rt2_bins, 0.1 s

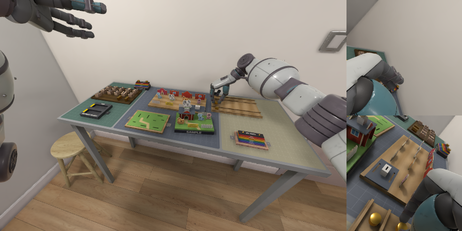R 971 -160 35, 0 0 -100, 11 99 0, 5, tips 21 38 154, 24 74 155, 9 54 87. L 658 299 446, 76 -62 -21, -54 -77 33, 119, tips 21 14 152, 30 -130 154, 6 -130 154. Base. Camera 250 12 454, 78 11 -62, 14 -99 0

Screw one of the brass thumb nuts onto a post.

0 126 127 135 128 128 135 255 128 128 128 128 128 128 128 128 128 128 128 128 128 128 128 0 128 128 128 128 128 128 128 128 128 128 128 128
